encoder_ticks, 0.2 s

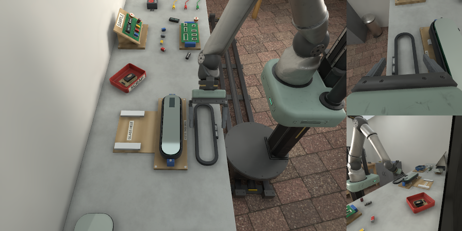R joints -9 29 8 128 81 43 33, 420 275 48, 0 74 -67, 100 0 0, 102. Torso joints 505. Camera 533 724 709, 1 -59 -81, -100 -2 0
1944,2375,2137,3500,2974,2533,2429,102,505

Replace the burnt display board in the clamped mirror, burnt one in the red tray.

1948,2409,2142,3499,3005,2524,2382,102,505
